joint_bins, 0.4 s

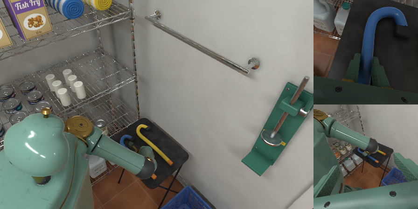R joints 69 47 -28 130 -85 81 -43, 359 -75 1151, -10 91 -40, 99 12 3, 110. L joints 70 -9 132 84 52 30 86, 225 506 599, -50 45 -74, 67 74 0, 23. Torso joints 260. Camera 428 -278 1826, -5 71 -70, 100 8 1

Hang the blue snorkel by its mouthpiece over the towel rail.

128 128 128 128 128 128 128 255 155 125 132 163 133 120 107 0 128
